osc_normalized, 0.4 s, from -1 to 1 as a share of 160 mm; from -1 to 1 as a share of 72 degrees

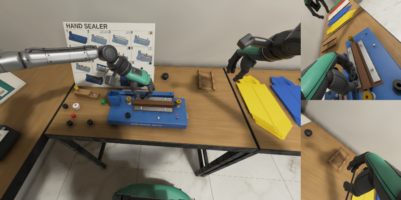R 547 -275 173, 0 0 -100, 100 2 0, 31, tips 15 24 124, 23 69 125, 6 70 125, -10 40 66, -21 39 60. L 506 73 74, 0 1 -100, -14 99 1, 26, tips 14 -26 124, 24 -67 125, 6 -67 125, -10 -40 66, -21 -39 60. Base. Head 4 43. Camera 151 7 496, 61 6 -79, 8 -100 -1

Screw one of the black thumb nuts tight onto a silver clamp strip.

[0.000, 0.000, 0.000, 0.000, 0.000, 0.000, 0.35, 0.000, 0.000, 0.000, 0.000, 0.000, 0.000, 0.000, 0.000, 0.000, 0.000, 0.000, 0.000, 0.000, 0.000, 0.000, -0.008, 0.005, -0.007, 0.002, 0.001, 0.390, 0.44, 0.000, 0.000, 0.000, 0.000, 0.000, 0.000, 0.000, 0.000, 0.000, 0.000, 0.000, 0.000, 0.000, 0.000, 0.000, 0.000, 0.000, 0.000, 0.000, 0.000]
